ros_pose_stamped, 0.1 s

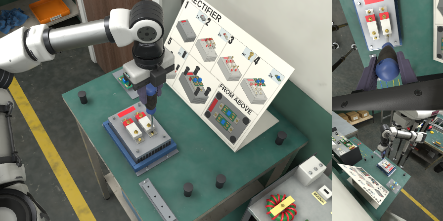R 600 235 237, -1 0 -100, 97 25 -1, 33. Base. Camera 429 -288 906, 23 55 -80, 93 -38 0
pose: {position: {x: 0.6001, y: 0.2350, z: 0.2375}, orientation: {x: -0.611, y: -0.792, z: 0.002, w: 0.003}}
gripper: {position: 0.0329}
base: {forward: 0.0000, left: 0.0000, turn_left: 0.000}

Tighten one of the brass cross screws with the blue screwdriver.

pose: {position: {x: 0.6000, y: 0.2350, z: 0.2374}, orientation: {x: -0.612, y: -0.791, z: 0.002, w: 0.003}}
gripper: {position: 0.0240}
base: {forward: -0.0001, left: -0.0001, turn_left: 0.000}
